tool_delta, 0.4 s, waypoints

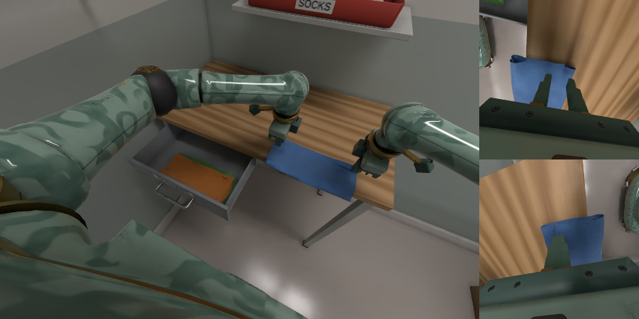R 344 452 292, 10 98 17, -45 19 -87, 0. L 135 449 406, 11 98 19, 46 -22 86, 28. Base. Head 26 54. Camera 1302, 0 81 58, 100 0 0

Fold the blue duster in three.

R500508521485500500500 L500500500 B500500500
